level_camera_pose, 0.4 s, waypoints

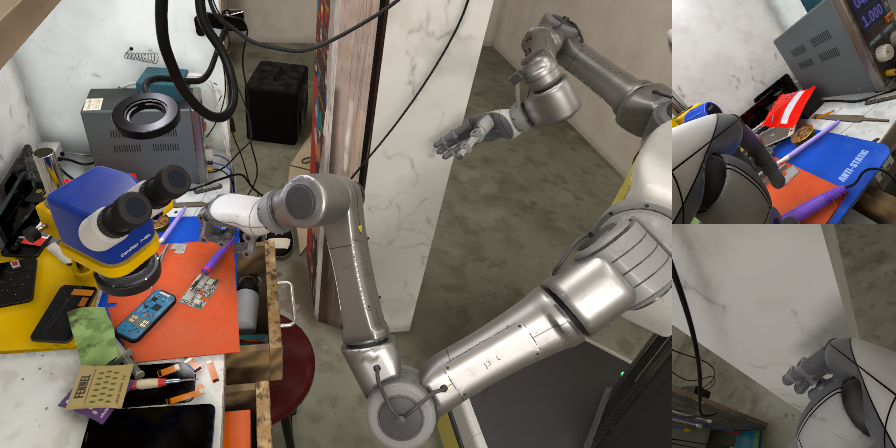R 291 568 964, -78 53 -34, -9 43 90, 104, tips 9 -10 133, 25 112 135, 7 113 135, -11 113 131. L -151 597 650, -28 95 14, 91 31 -27, 16, tips 16 -28 122, 18 -74 124, 7 -47 80, -11 -44 71. Camera 1360, 4 64 77, 100 -7 0
R573642491422553466491543590104t500500500i500500500m500500500r500500500 L462649413472595514591531473016t500500500i500500500m500500500r500500500

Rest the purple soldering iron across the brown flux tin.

R573642491422553466491544590104 L461650413472595514591531473017t500501500r500500501
